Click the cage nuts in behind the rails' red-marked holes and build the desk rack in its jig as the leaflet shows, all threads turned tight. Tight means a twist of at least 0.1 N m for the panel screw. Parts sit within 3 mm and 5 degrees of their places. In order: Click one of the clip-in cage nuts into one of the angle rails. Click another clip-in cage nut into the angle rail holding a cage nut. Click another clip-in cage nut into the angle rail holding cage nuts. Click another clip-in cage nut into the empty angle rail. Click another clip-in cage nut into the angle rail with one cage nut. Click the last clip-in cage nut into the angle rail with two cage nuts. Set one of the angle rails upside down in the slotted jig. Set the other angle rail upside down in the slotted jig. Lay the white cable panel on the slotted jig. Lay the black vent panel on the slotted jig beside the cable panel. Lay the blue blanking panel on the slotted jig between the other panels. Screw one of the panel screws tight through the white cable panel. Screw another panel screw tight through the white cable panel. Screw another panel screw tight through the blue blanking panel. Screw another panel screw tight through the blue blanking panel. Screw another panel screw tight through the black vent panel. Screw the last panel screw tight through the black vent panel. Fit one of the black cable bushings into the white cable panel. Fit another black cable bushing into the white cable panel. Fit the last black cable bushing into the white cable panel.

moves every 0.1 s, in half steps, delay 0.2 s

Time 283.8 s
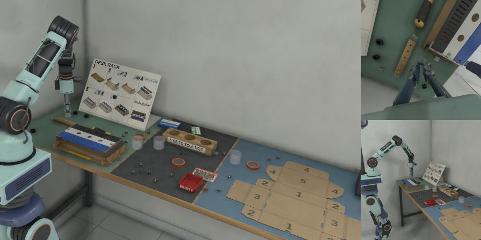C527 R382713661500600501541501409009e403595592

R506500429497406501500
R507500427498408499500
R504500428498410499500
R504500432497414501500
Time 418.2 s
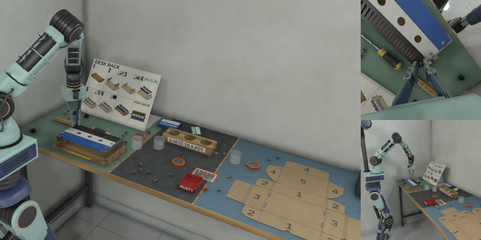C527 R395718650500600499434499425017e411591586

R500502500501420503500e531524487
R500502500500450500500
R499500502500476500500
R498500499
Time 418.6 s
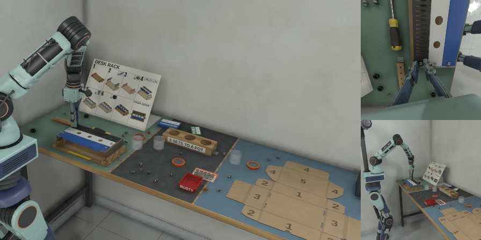C527 R395718650500600499490499400017e416594584

hold
hold
hold
hold
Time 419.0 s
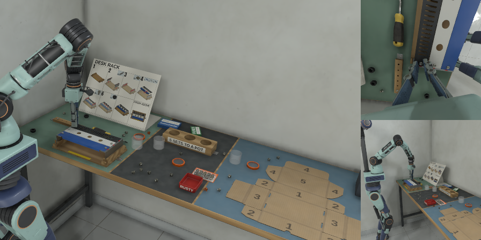C527 R394718650500600499501499400017e417595584

hold
R500502500
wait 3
R500500500500514500483
R500500500500536500500
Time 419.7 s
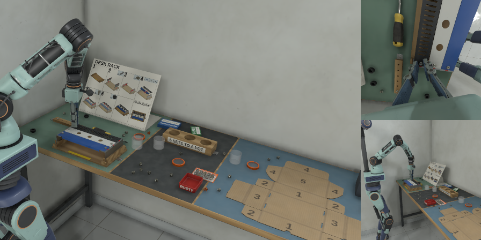C527 R394718650500600499501499400017e417595584

R500500500500564500500
R500500500499590497500e474480511
R500500500499602497500
R500500500498604499500
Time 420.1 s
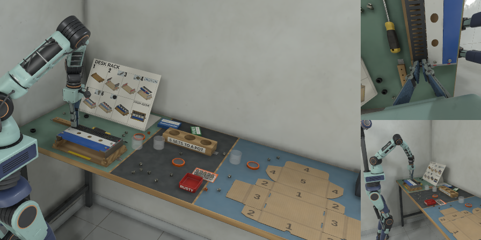C527 R394718650500600499466499406009e414593585

R500500500500604500500
R500500500499604497500
R500500500499604497500
R500500500498604499500e468484510
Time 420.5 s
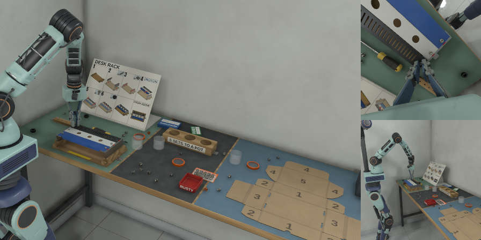C527 R394718651499600499410499456009e407589588

R500500500500604500500
R500500500499604497500
R500500500499604497500
R500500500499602497500e469488511
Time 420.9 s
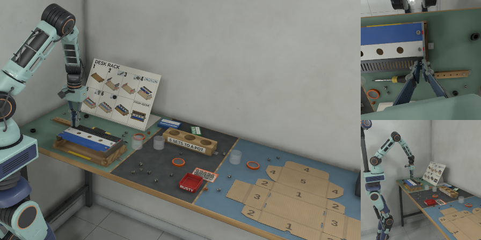C527 R394718651499600499409499542009e397584592

R500500500500606500500
R500500500500604500500
R500500500499604497500
R500500500499604497500
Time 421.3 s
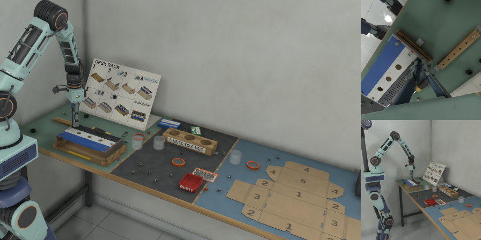C527 R394718651498600500455500589009e393582593

R500500500499604497500
R500500500498602499500
R500500500498602499500e472496510
R500500500501604498500
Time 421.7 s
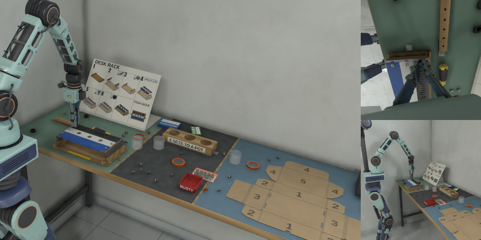C527 R394718651499600500531501595009e384580596

R500500500499604497500
R500500500499604497500
R500500500499604497500
R500500500501596498500
